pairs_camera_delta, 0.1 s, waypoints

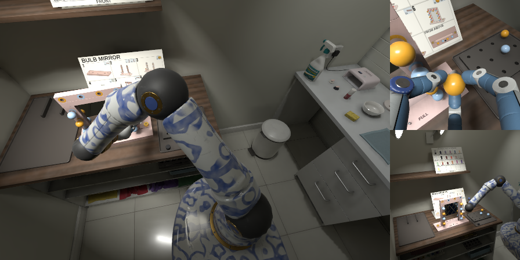R -256 -43 717, 22 -38 90, 69 71 13, 23, tips 0 -20 146, 16 9 146, -18 10 146. Base. Head -10 55. Camera 755, 0 -57 -82

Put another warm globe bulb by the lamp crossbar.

position x=-88 y=+9 z=-41 rotation rx=+14.1 ry=+1.0 rz=-14.5 grip=-15 thumb thumb_x=+0 thumb_y=+9 thumb_z=-4 index index_x=-12 index_y=-7 index_z=-6 middle middle_x=+13 middle_y=-7 middle_z=-6 | base forward=+0 left=+0 turn_left=+0.0 | head pan=+0.1 tilt=+0.0
